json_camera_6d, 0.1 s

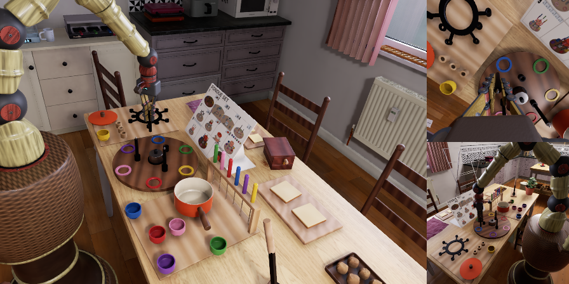R -287 -117 1464, -8 81 58, 93 26 -24, 12. Base. Camera 927, 7 -82 -57
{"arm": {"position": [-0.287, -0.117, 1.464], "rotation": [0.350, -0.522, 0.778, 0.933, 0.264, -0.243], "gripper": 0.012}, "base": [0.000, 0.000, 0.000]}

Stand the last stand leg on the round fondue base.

{"arm": {"position": [-0.246, -0.096, 1.437], "rotation": [0.349, -0.519, 0.780, 0.934, 0.256, -0.248], "gripper": 0.000}, "base": [0.000, 0.000, 0.000]}
